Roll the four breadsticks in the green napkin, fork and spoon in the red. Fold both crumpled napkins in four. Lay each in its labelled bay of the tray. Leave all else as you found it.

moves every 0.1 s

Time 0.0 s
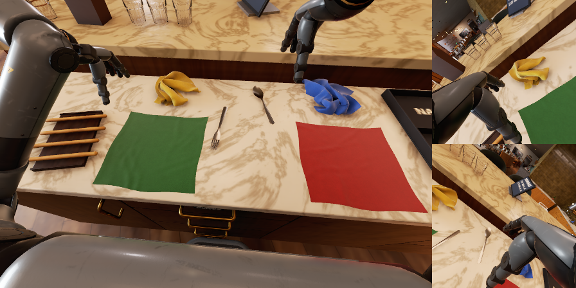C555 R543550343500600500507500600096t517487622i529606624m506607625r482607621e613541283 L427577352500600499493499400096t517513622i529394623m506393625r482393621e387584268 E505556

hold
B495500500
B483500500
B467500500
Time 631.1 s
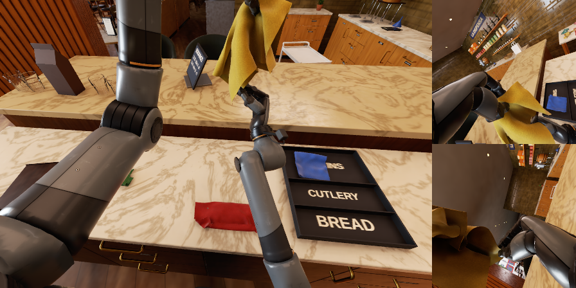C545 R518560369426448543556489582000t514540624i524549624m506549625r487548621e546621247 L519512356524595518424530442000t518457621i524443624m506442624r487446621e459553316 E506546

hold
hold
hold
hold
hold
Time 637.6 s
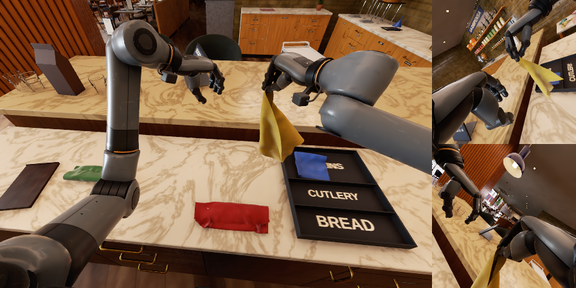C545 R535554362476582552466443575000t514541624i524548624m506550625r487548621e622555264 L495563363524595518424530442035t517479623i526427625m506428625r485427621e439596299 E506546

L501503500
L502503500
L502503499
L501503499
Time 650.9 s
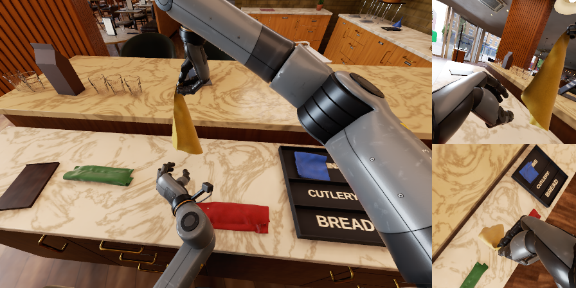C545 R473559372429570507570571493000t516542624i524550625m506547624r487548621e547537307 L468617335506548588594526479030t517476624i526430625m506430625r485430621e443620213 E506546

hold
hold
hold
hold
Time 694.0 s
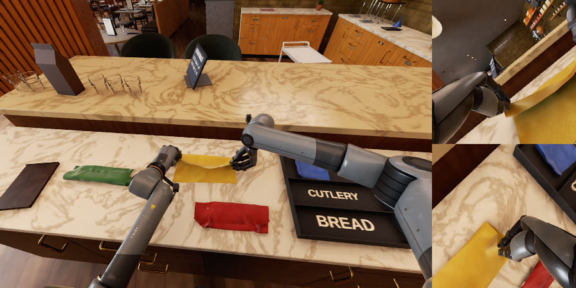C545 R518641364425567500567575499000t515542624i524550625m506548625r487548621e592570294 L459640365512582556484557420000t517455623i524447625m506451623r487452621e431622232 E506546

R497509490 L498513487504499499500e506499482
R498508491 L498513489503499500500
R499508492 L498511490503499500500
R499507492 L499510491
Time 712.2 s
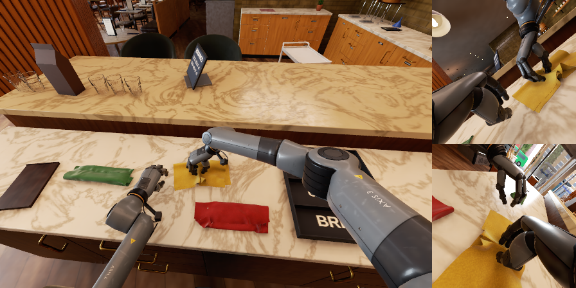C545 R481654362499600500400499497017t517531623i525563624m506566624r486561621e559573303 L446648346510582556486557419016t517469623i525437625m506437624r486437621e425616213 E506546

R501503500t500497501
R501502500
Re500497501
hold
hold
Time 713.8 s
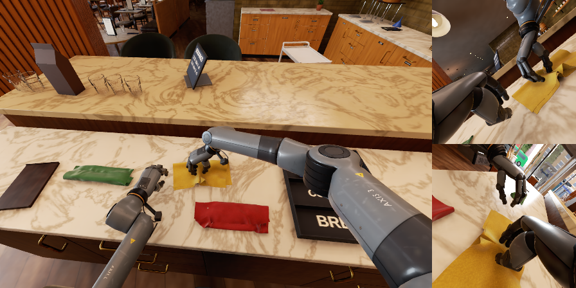C545 R481654362500600500400500497027t517525623i525568625m506570625r486566622e559572304 L446648346510582556486557419016t517469623i525437625m506437624r486437621e425616213 E506546

Rt500478500i502522500m500519500r498523500
R501501499t500481499i502519499m500518499r499515499
Ri501513499m500514499r499510499
R500501500t500497500i500505500m500510500
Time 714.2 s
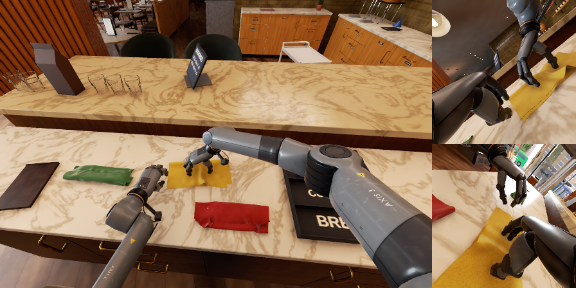C545 R481654361500600500400500497070t517504623i528591624m506590624r484586621e559572304 L446648346510582556486557419016t517469623i525437625m506437624r486437621e425616212 E506546

Ri500499500
Ri500496500
Rm500501500
Rm500500501
Rm500499501
Rm500498501
Rm500498500
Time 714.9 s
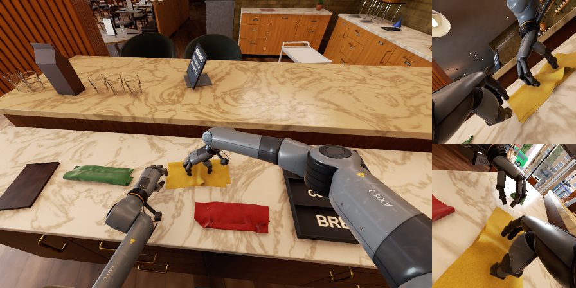C545 R481654361499600500400499497068t517505624i527588624m506591624r484588621e559572304 L446648346510582556486557419016t517469623i525437625m506437624r486437621e425616213 E506546

Rm500497500
R500501500500500500500
R501501500m500497500
R501501500500500501500m500497501
Rm500497501
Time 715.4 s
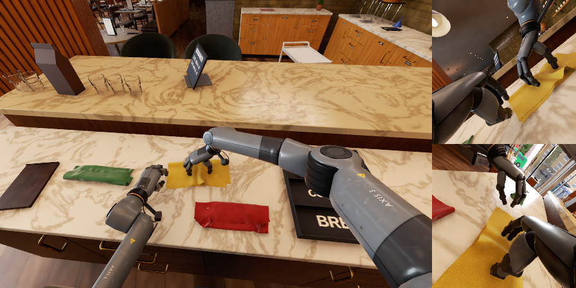C545 R481654361498600500400498497067t517505624i527588624m506589625r484588621e560572304 L446648346510582556486557419016t517469623i525437625m506437624r486437621e425616213 E506546

R501501500500500501500
Rm500498500
R500502500500500501500t499501500
R500502500
hold
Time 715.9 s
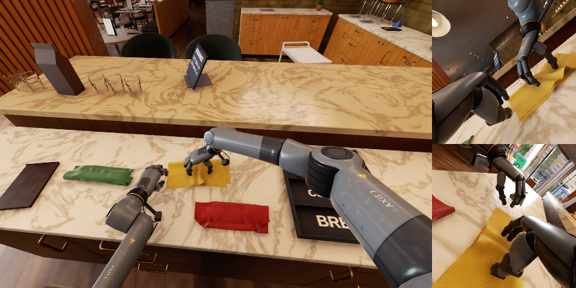C545 R481654361497600500400497497066t517505623i527588624m506587624r484588621e560573304 L446648346510582556486557419016t517469623i525437625m506437624r486437621e425616213 E506546

Rm500501499
hold
Rm500501500
hold
Rt499497500i500504500m500504500r500504500
Rt499490500i501509500m500510500r499510500
R501502500t499487500i501509501
Rt500488499
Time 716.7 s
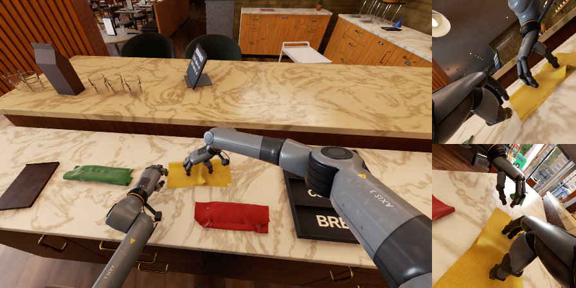C545 R481654361497600500400497497082t516497624i528596625m506596625r483596621e560573303 L446648346510582556486557419016t517469623i525437625m506437624r486437621e425616213 E506546

Rt501493499i500502500
Rt501496499
Rt501502501m500499500r500497500
R501501500t501509502i500498501m500498500r500495500
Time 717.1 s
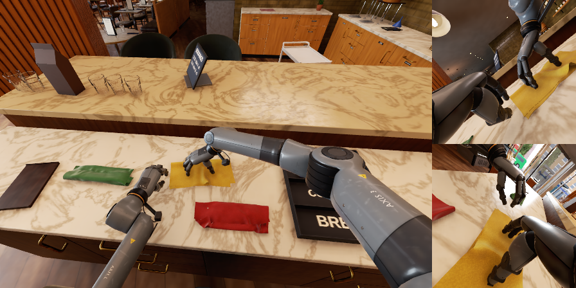C545 R481654361497600500400497497089t516492623i528598625m506597625r483596621e560573303 L446648346510582556486557419016t517469623i525437625m506437624r486437621e425616213 E506546

R502501500t501511502i500496501m500497500
R502501500
R502502500t500500499i500502499m500502500r500505500
R502502500t500497499
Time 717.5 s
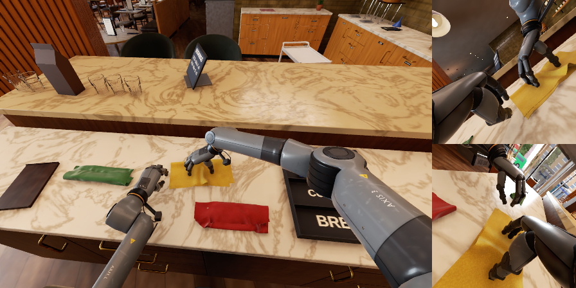C545 R482654362497600500400497497080t517499624i528595626m506595625r483594621e561573303 L446648346510582556486557419016t517469623i525437625m506437624r486437621e424616213 E506546

R502502499t500496499
Rt500496499i500501500
R503501500
hold
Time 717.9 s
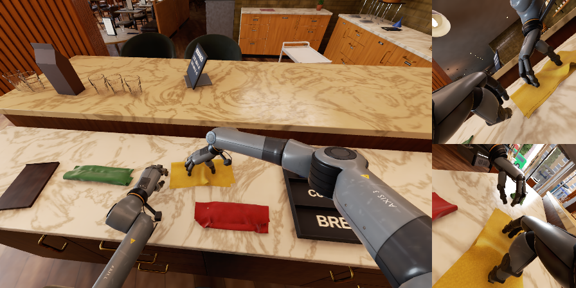C545 R483654362497600500400497497087t517495623i528598625m506598625r483598621e562573303 L446648346510582556486557419016t517469623i525437625m506437624r486437621e425616213 E506546

R502501500
hold
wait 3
Rt501500500
R500502500500500499500m500501500
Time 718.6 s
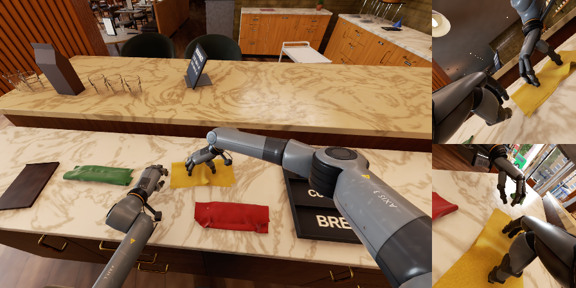C545 R483654361497600500400497497087t517495623i528598625m506598625r483598621e562573303 L446648346510582556486557419016t517469623i525437625m506437624r486437621e425616213 E506546

Rt501500501
hold
R500502500500500499500
hold
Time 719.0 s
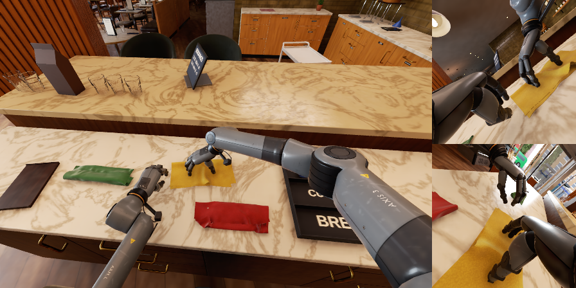C545 R483654362499600501400499497086t517495624i528598625m506598624r483598621e562573304 L446648346510582556486557419016t517469623i525437625m506437624r486437621e425616213 E506546

hold
Rt500496499i500504500m500505500r500504500
Rt500492497i501506499m500510500r499507500
Rt500491497i501505499m500511500
Rt500492497i500503499m500509500
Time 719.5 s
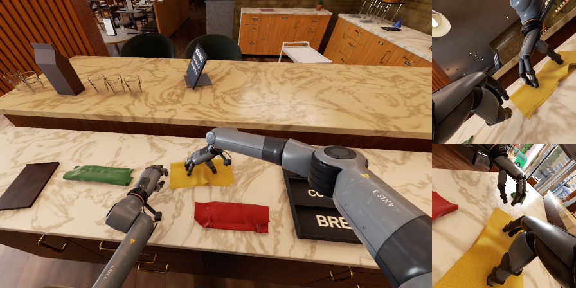C545 R483654362498600501400498497096t517489622i529603624m506606624r482604621e562573303 L446648346510582556486557419016t517469623i525437625m506437624r486437621e424616213 E506546

Rt500498500m500505500
Rt500501501
Rm500501500
Rt500502501m500499500
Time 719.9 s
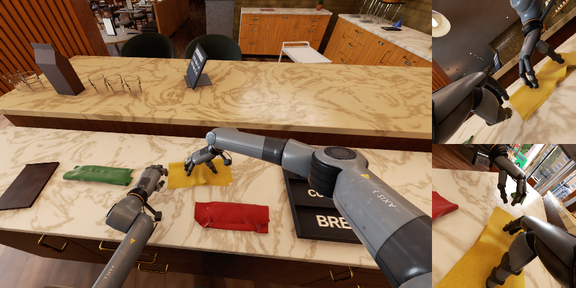C545 R483654362498600501400498497096t517487622i529605624m506610624r482605621e562573303 L446648346510582556486557419016t517469623i525437625m506437624r486437621e425616213 E506546

Rm500498500
Rm500497500
Rm500496501
Rm500496501
Rt500501500m500496501
Rm500495501 Lt500499500i500502500m500503500r500502500
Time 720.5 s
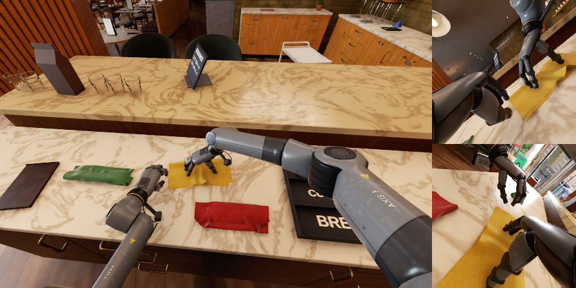C545 R483654362498600501400498497096t517488622i529605624m506608624r482605621e562573303 L446648346510582556486557419016t517469623i525437625m506437624r486437621e425616213 E506546

R501500500t500501500m500495501 L501500501499500500500t500496500i500504500m500505500r500504500
R501498500499500500500m500495501 L502500502498500500500i500505500r500504500
R501495500499500501500m500496501 L503500503497500501500t500496500i500505500m500505500r500504500
R500492500500500502500m500499500 L504500504497500501500t500497500i500505500m500505500r500504500
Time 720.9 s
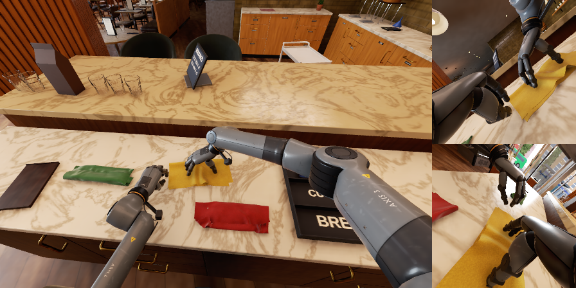C545 R484653361497600500400497497096t517489622i529605624m506603625r482605621e562572303 L447648346509584554486555417007t517466623i525441625m506442625r486441621e424616214 E506546

R500491500500500502500t500499500m500502500 L504499504497500501500t500497500i500505500m500505500r500504500
R500491500500500502500 L504499503497500501500t500497500i500505500m500505500r500505500
R500493500500500502500 L504499503497500500500t500496500i500505500r500505500
R500495500500500502500 L503500502498500500500i500503500
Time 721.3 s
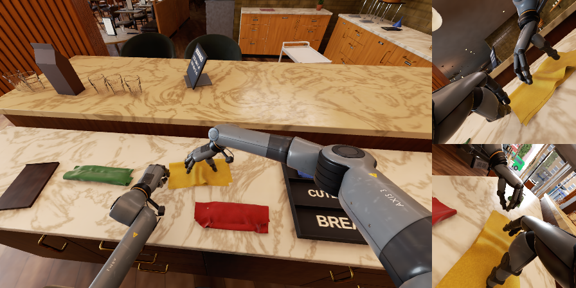C545 R484649362494600500400494497096t517488622i529605624m506605625r482605621e565572303 L448648348509586550485551415000t517462623i524447625m506448625r487447621e422617217 E506546

L501500501t500496500
Lt500498499i500503499m500501499
Lt501489496i499507497m500503498
L500500500t501487495i499509496m500504498
Lt500496499i500504499m500501500
Lt501499499i500502499
Lt501499500
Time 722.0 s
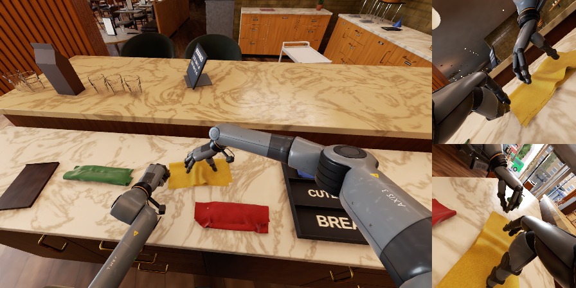C545 R484649361493600500400493497096t517488622i529605624m506605625r482605621e565572303 L448648348508586549485550415000t516460623i524449625m506450624r487448621e422617217 E506546

Li500502499
Rt500505502i500497501
R502499498t500512501i499490501m500495499r501494500 L501500501498500500500
R505498495500500501500t500510501i499485501m500489499r501489500 L503500502497500500500i500503499
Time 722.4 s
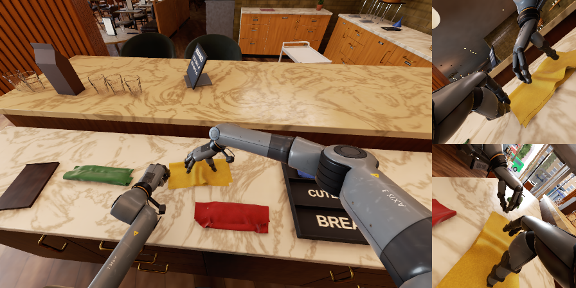C545 R484649361493600500400493497094t517492623i529601625m506604625r482604621e566572303 L449648348508587548485549414000t517460623i524448625m506450624r487448621e422617218 E506546

R509498493500500502500t500510500i499488500m500489500r501489500 L505499505495500501500
R512497490500500503500i499490499m500488500r501489500e519495498 L507499507493500502500
R514496489500500503500i500496500m500489500r501490500e521495497 L509499508493500502500
R514497489500500503500t499503498i500497500m500495500r500496500 L509500507492500501500e493501520
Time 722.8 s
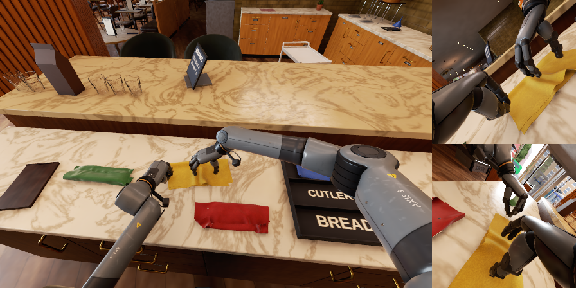C545 R488648358491600500400491497070t517503624i527587624m506591625r483591621e574570302 L451648350507591542485542411000t517460623i524449625m506450624r487449621e420618224 E506546

R513498489499500503500m500496500r500496500 L508500507492500501500e492501520
R512498489499500503500t500505500 L507500506493500501500e495501519
R511499490t500504500i500497500 L507501505494500501500
R510499491500500502500t500501500i500499500r500500499 L506501505495500502500
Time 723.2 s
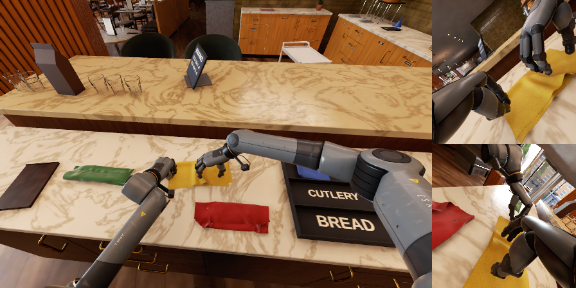C545 R493647353486599500401486497063t517506623i527585625m506585624r484586621e583570299 L454649353506595531484532407000t517460623i524449625m506450624r487449621e418618232 E506546

R509499492500500502500t500501500 L505501504495500501500
R508500493 L505502503496500500500
R507500494499500501500 L504502502
R506500495r500499500 L503502501499500501500
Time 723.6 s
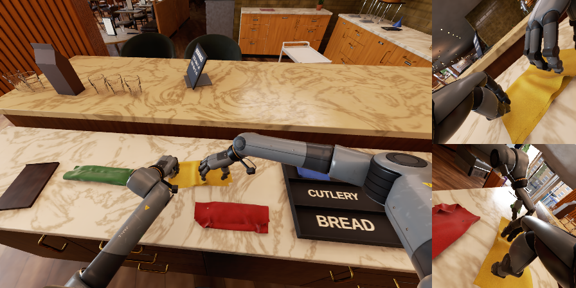C545 R497647350484599500401484497061t517508623i527584625m506585624r484586620e588570297 L457650354505597525484526405000t517460623i524449625m506450624r487449621e418619236 E506546

R505502496 L502503500
R504504496 L502505500
R504506497 L502506500
R503507498 L501506500
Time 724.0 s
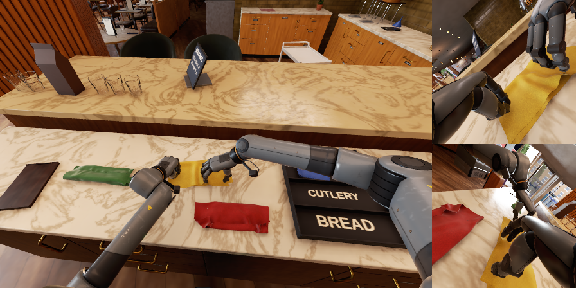C545 R499648348484599499401484497060t517508623i527584625m506585624r484585621e589571296 L457652355504597525483525405000t517460623i524449625m506450624r487449621e419619237 E506546

R501507499 L501505500
R500506499 L500505499
R500505499 L500505499
R500504500 L500504500
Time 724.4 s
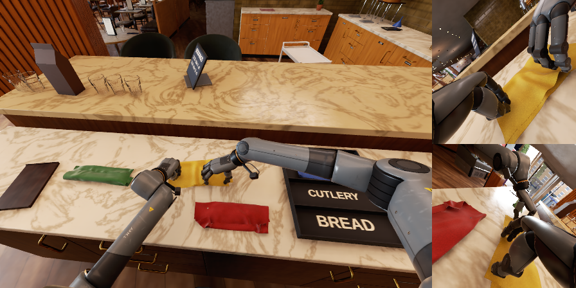C545 R500651348484599499401484497060t517508623i527584625m506585624r484585621e589573295 L458654354504597525483525405000t517460623i524449625m506450624r487449621e420619236 E506546

R500504500 L500503500
R500504500 L500503500
R500503500 L500503500t501496499i500504499m500501500r500504500
Lt502486494i499510496m500504498
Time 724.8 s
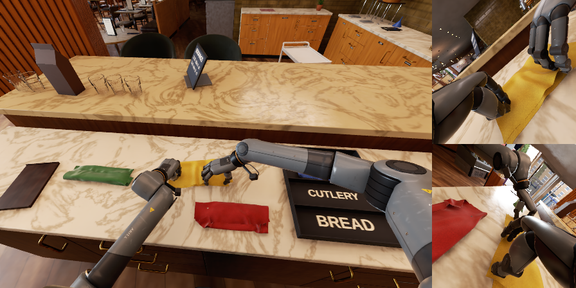C545 R500652348484599499401484498060t517508623i527584625m506585624r484585621e588574295 L458655355504597525483525405000t517459623i524448625m506450624r487449621e420620236 E506546

R500502500 Lt503477489i499516493m500507496
L500503501t504475488i499517492m500508496
hold
Rt500501500
Rt500501501
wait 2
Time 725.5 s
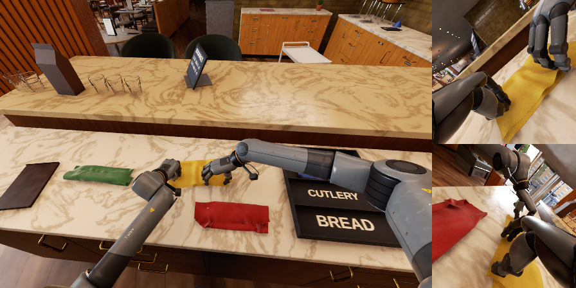C545 R500652348484599499401484498060t517509624i527584625m506585624r484585621e588573295 L458655355504597525483525405000t516456622i524449625m506451624r487452621e420620236 E506546

hold
R501502501
R503502501t500499500i500499500r500499500
R504502501t500503500i500497500m500498500r501494500
R505502502t500498499i500501500m500500501r500500501
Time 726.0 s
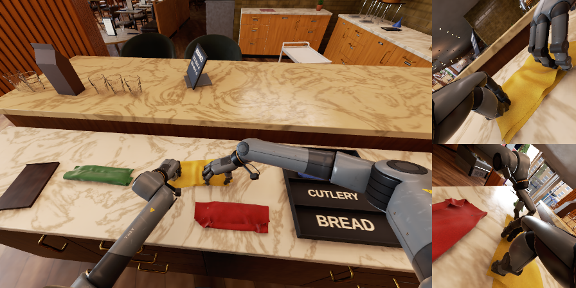C545 R500652348484599499401484497057t517511624i527583625m506585624r484583621e589573295 L458655355504597525483525405000t516456622i524449625m506451624r487452621e420620236 E506546

R505502503m500501500
R505502503t499496499i500502500m500501500
R505501502t499496500
R505501503t499496500
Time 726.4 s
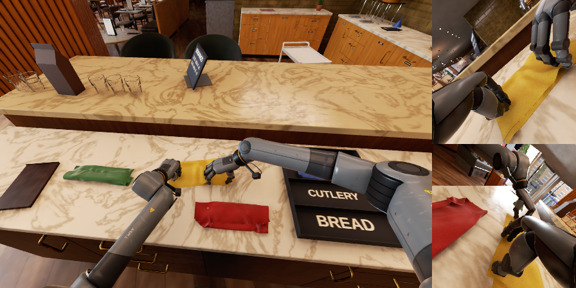C545 R502652349484599499401484497059t517510623i527585625m506585625r484584622e589574295 L458655355504597525483525405000t516456622i524449625m506451624r487452621e420620236 E506546

R504501503
R503502503
R503502503
Rt499497500
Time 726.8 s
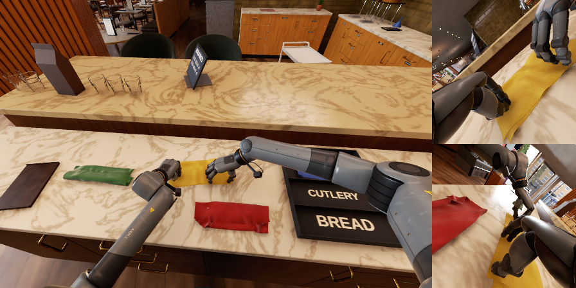C545 R504652350484599499401484497060t517509623i527585625m506585625r484585622e589574295 L458655355504597525483525405000t516456622i524449625m506451624r487452621e420620236 E506546

R502502501
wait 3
R501500501
R501498500
R500496500
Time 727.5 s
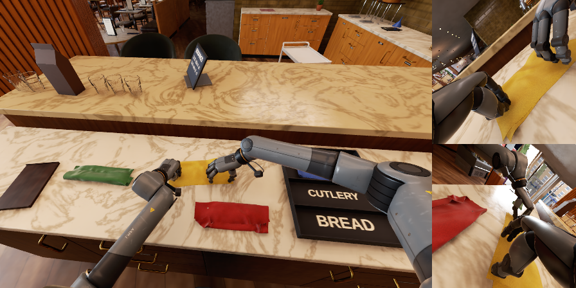C545 R504652351484599499401484498062t516506623i527585625m506585625r484585622e590574294 L458655355504597525483525405000t516456622i524449625m506451624r487452621e420620236 E506546

R499494500t500501500e501493502
R499493500t501502500
R500493500
R500494500
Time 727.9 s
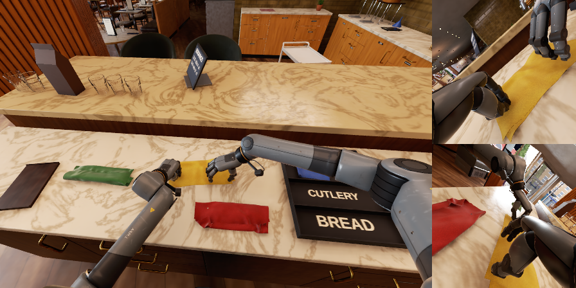C545 R504649350484599499401484498061t517507623i527585625m506585625r484585622e590572295 L458655355504597525483525405000t516456622i524449625m506451624r487452621e420620236 E506546

R500496501
hold
hold
hold
R500500501500499501500t500506500i500495500m500495500r500495499
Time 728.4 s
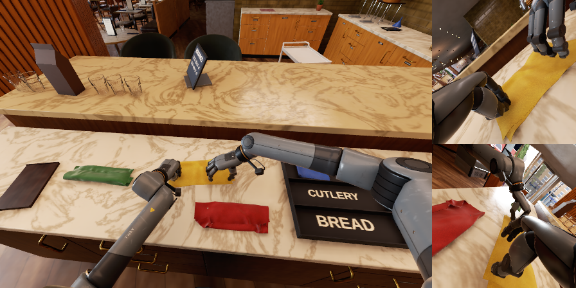C545 R504648351484599499401484497061t517508623i527585625m506585625r484585622e591571295 L458655355504597525483525405000t516456622i524449625m506451624r487452621e420620236 E506546

R500500503500499502500
R501501505500499503500i500495500m500495500r500495500
R501500507500498505500t500504500i500495500m500495500r500495500
R501500508500498505500t500504500i500495500m500495500r500495500
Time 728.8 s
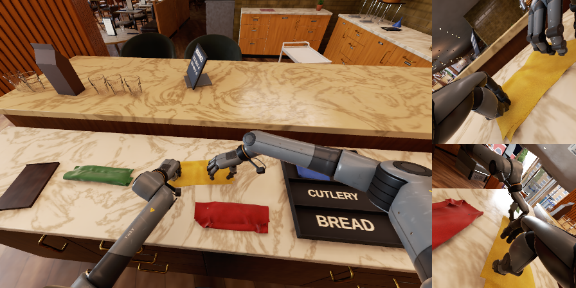C545 R504648352479598499402479495049t517514623i526579625m506579625r485579621e590574294 L458655355504597525483525405000t516456622i524449625m506451624r487452621e420620236 E506546

R501501508500498505500t500504500i500495500m500495500r500495500
R500500508499498504500t500504500i500495500m500495500r500495500
R500501507499499504500t500504500i500495500m500495500r500495500
R501501507500499504500t500504500i500495500m500495500r500495500
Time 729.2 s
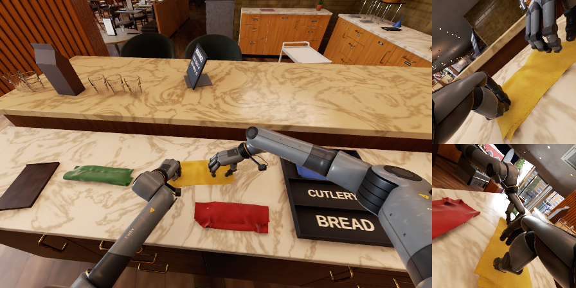C545 R504648356473596497404473493038t517518623i526572625m506573625r485572621e587577294 L458656355504597525483525405000t516456622i524449625m506451624r487452621e420620236 E506546

R501501507500499504500t500504500i500495500m500495500r500495500
R500500507500499503500t500504500i500495500m500495500r500495500
R500500507500499503500t500504500i500495500m500495500r500495500
R500501506500499503500t500504500i500495500m500495500r500495500
